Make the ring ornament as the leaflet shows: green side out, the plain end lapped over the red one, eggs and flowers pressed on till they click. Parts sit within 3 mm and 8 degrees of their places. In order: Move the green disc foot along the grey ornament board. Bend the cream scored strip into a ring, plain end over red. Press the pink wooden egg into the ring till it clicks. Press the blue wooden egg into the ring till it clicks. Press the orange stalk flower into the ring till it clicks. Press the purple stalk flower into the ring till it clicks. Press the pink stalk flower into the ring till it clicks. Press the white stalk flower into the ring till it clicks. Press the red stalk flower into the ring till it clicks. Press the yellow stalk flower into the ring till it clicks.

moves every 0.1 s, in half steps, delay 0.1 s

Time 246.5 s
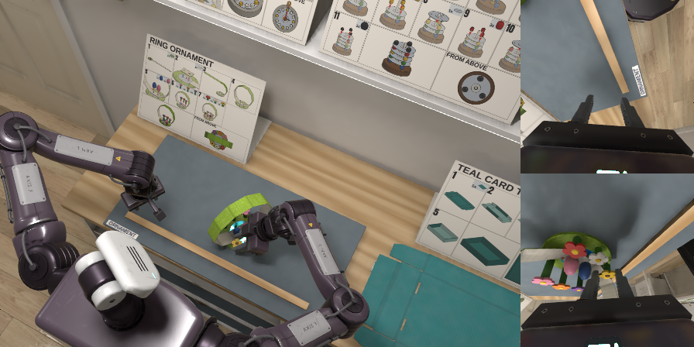C561 R482886405438579503495500400029e547815334 L416869431487597522416500447050e363763418

R500504498
R500502498
R498502496
R498502496
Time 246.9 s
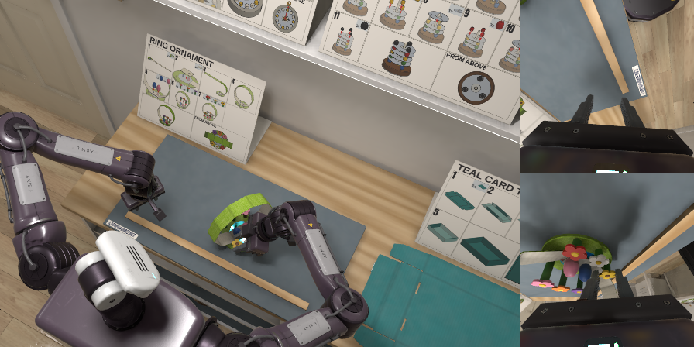C561 R482887405438579503495500400029e547815334 L416869431487597522416500447050e363763418

R500502498
R500504498
R500506498
R500508498
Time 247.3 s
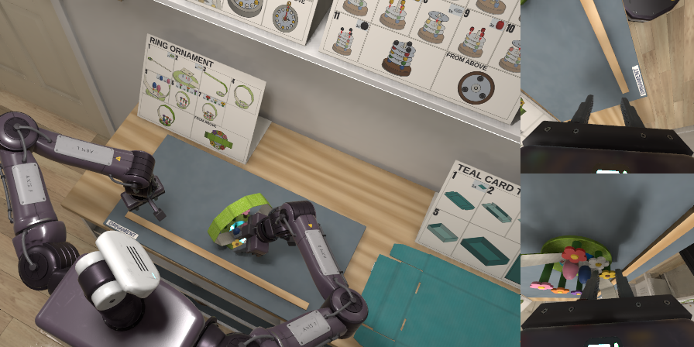C561 R482889405438579503495500400029e546816334 L416869431487597522416500447050e363763418

R500508498
R500508496
R500506498
hold
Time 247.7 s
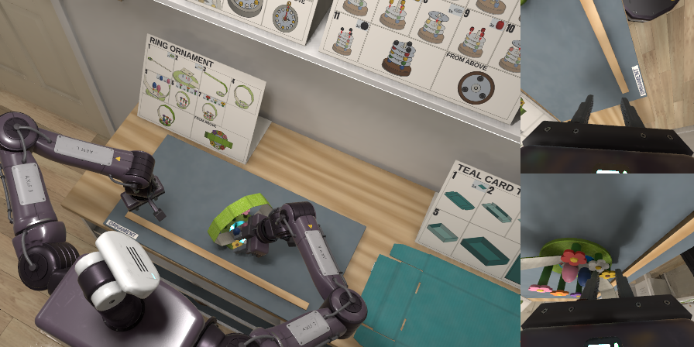C561 R482889405438578503495500400029e546816334 L416869430487597522416501447050e363763418

hold
R500500498500500500500
hold
hold
hold
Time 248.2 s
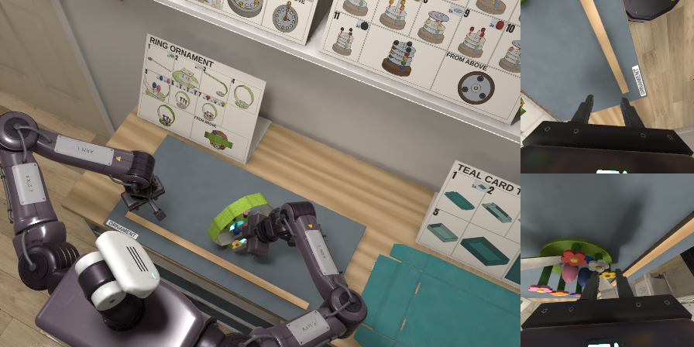C561 R482889405438578503495500400029e546816334 L416869431487597522415500447050e363763418

R500498498
hold
hold
hold
R500498498500500500515
R500498498500500500506
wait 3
